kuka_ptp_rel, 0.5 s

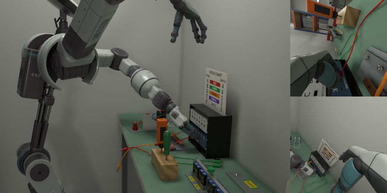R joints 19 122 22 123 108 -66 43, 499 -333 1457, 0 0 -100, 100 0 0, 119, tips 21 -14 152, 30 130 154, 6 130 155. L joints 100 19 -116 100 17 -13 14, 658 -218 963, 66 -30 -69, 37 93 -6, 0, tips 23 -45 153, 25 -73 156, 9 -56 78. Torso joints 544. Base. Camera -346 -1419 1470, 50 85 -19, 86 -51 2

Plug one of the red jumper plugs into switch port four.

R: PTP_REL {A1 -0.06, A2 0.03, A3 0.01, A4 -0.03, A5 0.00, A6 0.03, A7 -0.01}
L: PTP_REL {A1 0.19, A2 -0.31, A3 -0.15, A4 -0.59, A5 0.27, A6 0.41, A7 0.03}
L: SET_thumb({thumb_x 1.4, thumb_y -12.8, thumb_z -5.3})
L: SET_index({index_x 3.0, index_y 12.3, index_z -6.2})
